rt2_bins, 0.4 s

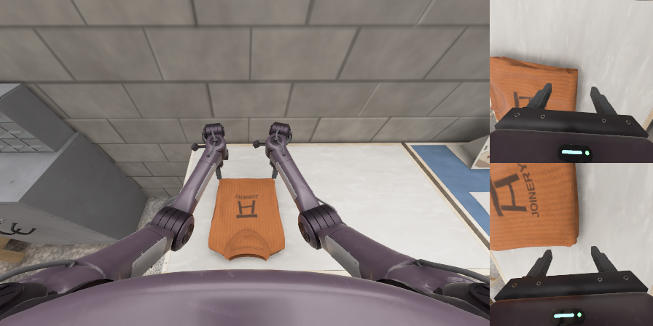R 578 -132 144, -13 1 -99, 99 1 -13, 77. L 575 116 143, -14 0 -99, 99 1 -14, 77. Base. Head 0 52. Camera 133 0 770, 61 0 -79, 0 -100 0

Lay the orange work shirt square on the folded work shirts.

0 101 91 168 128 95 128 0 100 165 168 129 95 128 1 128 128 128 128 128
